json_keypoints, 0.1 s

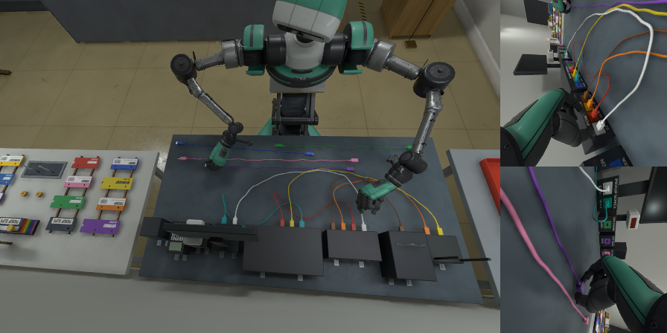R 491 -398 13, -1 -70 -71, 100 -1 0, 10, tips 15 29 124, 15 65 126, 6 43 74, -10 40 66, -21 39 59. L 696 239 98, 69 4 -73, -2 100 4, 14, tips 15 -27 125, 15 -67 125, 6 -43 74, -10 -41 66, -21 -39 59. Base. Camera 912 -106 939, -41 -11 -91, -7 99 -8
{"right": {"points": [491.8, -313.6, 98.6, 475.9, -397.3, 12.8, 505.8, -397.7, 12.9], "thumb": [14.8, 29.3, 124.1], "index": [14.9, 65.1, 126.0], "middle": [6.0, 43.4, 73.9], "ring": [-9.8, 40.4, 65.7], "little": [-21.5, 39.4, 59.3]}, "left": {"points": [613.4, 234.3, 185.3, 695.4, 256.1, 98.8, 696.0, 222.4, 97.4], "thumb": [14.7, -26.6, 124.8], "index": [14.7, -67.5, 125.4], "middle": [6.2, -43.3, 74.0], "ring": [-9.8, -40.5, 66.2], "little": [-21.5, -39.2, 59.2]}, "base": [0.0, 0.0, 0.000]}

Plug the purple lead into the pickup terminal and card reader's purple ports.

{"right": {"points": [491.4, -314.5, 97.2, 478.3, -398.1, 11.3, 501.8, -398.4, 11.2], "thumb": [14.8, 33.3, 124.1], "index": [15.9, 58.1, 125.0], "ring": [-9.8, 40.4, 65.8], "little": [-21.3, 39.5, 59.3]}, "left": {"points": [613.4, 234.1, 185.4, 695.5, 256.1, 99.0, 696.0, 222.0, 97.6], "thumb": [14.5, -26.4, 124.8], "index": [14.3, -67.4, 125.2], "middle": [6.6, -43.7, 73.8], "ring": [-9.9, -40.5, 65.5], "little": [-21.3, -39.3, 59.3]}}
